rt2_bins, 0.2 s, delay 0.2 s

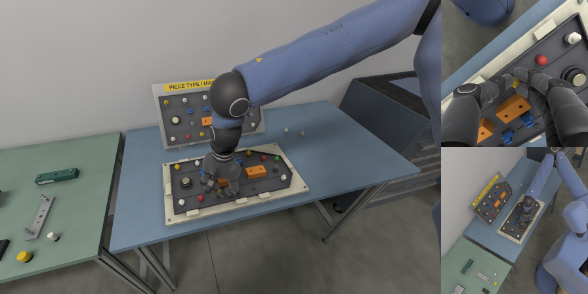R 503 -9 50, 3 7 -100, 46 89 8, 0, tips 0 -13 176, 15 8 176, -15 13 178. Head -2 43. Camera 139 -6 594, 73 -2 -68, -3 -100 0

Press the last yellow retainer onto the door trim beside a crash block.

0 128 128 126 128 128 128 255 128 128 128 128 128 128 128 128 128 128 128
